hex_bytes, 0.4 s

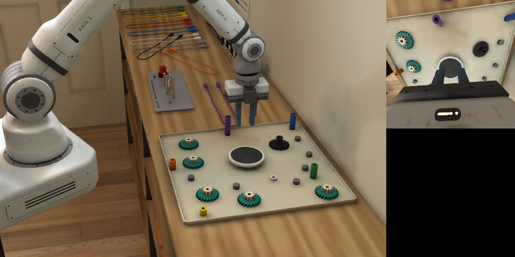R 138 731 1325, 0 100 1, 98 0 18, 28. Base. Camera 837, 0 49 87, 100 1 0

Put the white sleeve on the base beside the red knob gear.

39793B95F7FF7F37E3BED800800800
